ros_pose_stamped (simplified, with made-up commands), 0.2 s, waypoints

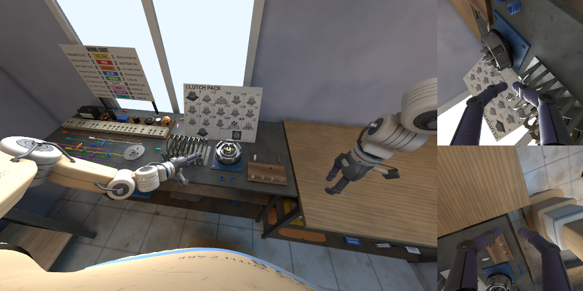R 362 -323 992, 0 0 -100, -92 38 0, 27, tips 0 -22 146, 0 22 146. L 467 158 905, 76 -49 -44, -10 57 -82, 7, tips 0 12 146, 0 -12 146. Base. Head 8 49. Camera 95 11 1441, 64 9 -76, 14 -99 0
right_pose: {position: {x: 0.3618, y: -0.3226, z: 0.9923}, orientation: {x: -0.555, y: 0.832, z: 0.001, w: 0.001}}
right_gripper: {position: 0.0273}
right_thumb: {thumb_x: 0.0000, thumb_y: -0.0222, thumb_z: 0.1458}
right_index: {index_x: 0.0000, index_y: 0.0217, index_z: 0.1465}
left_pose: {position: {x: 0.4674, y: 0.1577, z: 0.9051}, orientation: {x: -0.234, y: 0.814, z: -0.401, w: 0.348}}
left_gripper: {position: 0.0068}
left_thumb: {thumb_x: 0.0000, thumb_y: 0.0116, thumb_z: 0.1457}
left_index: {index_x: 0.0000, index_y: -0.0118, index_z: 0.1463}
base: {forward: 0.0000, left: 0.0000, turn_left: 0.000}
head: {pan: 0.138, tilt: 0.859}

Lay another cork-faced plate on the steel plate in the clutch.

right_pose: {position: {x: 0.3616, y: -0.3227, z: 0.9924}, orientation: {x: -0.555, y: 0.832, z: 0.001, w: 0.001}}
right_gripper: {position: 0.0276}
right_thumb: {thumb_x: 0.0000, thumb_y: -0.0213, thumb_z: 0.1453}
right_index: {index_x: 0.0000, index_y: 0.0219, index_z: 0.1463}
left_pose: {position: {x: 0.4695, y: 0.2064, z: 0.9214}, orientation: {x: -0.152, y: 0.894, z: -0.267, w: 0.326}}
left_gripper: {position: 0.0071}
left_thumb: {thumb_x: 0.0000, thumb_y: 0.0118, thumb_z: 0.1457}
left_index: {index_x: 0.0000, index_y: -0.0109, index_z: 0.1466}
base: {forward: -0.0001, left: 0.0000, turn_left: 0.000}
head: {pan: 0.135, tilt: 0.860}
